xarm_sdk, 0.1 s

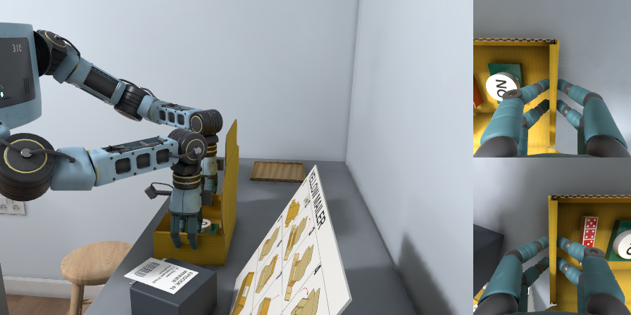R 516 -28 58, -2 0 -100, -3 100 0, 4, tips 19 -9 130, 19 11 130, -19 11 131, -19 -9 131. L 510 212 58, -3 1 -100, -2 100 1, 4, tips 19 11 130, 19 -9 130, -19 -9 131, -19 11 130. Base. Camera 724 -844 501, -11 95 -28, 99 12 0
right.set_servo_cartesian([515.6, -27.8, 57.7, 179.8, -1.4, -178.6])
right.set_gripper_position(27)
right.move_thumb(18.6, -8.7, 130.4)
right.move_index(18.6, 11.1, 130.4)
right.move_middle(-18.6, 10.7, 130.9)
right.move_ring(-18.6, -9.2, 130.5)
left.set_servo_cartesian([510.4, 212.1, 58.2, 179.7, -1.4, -179.0])
left.set_gripper_position(27)
left.move_thumb(18.8, 11.1, 130.3)
left.move_index(18.6, -8.7, 130.4)
left.move_middle(-18.6, -8.7, 130.7)
left.move_ring(-18.6, 11.2, 130.2)
base.move(0.0, 0.0, 0.0)

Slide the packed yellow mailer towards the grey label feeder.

right.set_servo_cartesian([514.3, -27.0, 58.8, 179.9, -1.3, -178.6])
right.set_gripper_position(0)
right.move_thumb(18.6, 6.3, 122.3)
right.move_index(18.6, -10.2, 118.3)
right.move_middle(-18.6, -13.5, 118.1)
right.move_ring(-18.6, 13.9, 117.1)
left.set_servo_cartesian([509.0, 212.5, 58.9, 179.7, -1.3, -178.9])
left.set_gripper_position(0)
left.move_thumb(18.8, -4.4, 122.9)
left.move_index(18.6, 13.0, 118.0)
left.move_middle(-18.6, 13.9, 118.2)
left.move_ring(-18.6, -10.4, 118.9)
base.move(0.4, 0.1, 0.0)
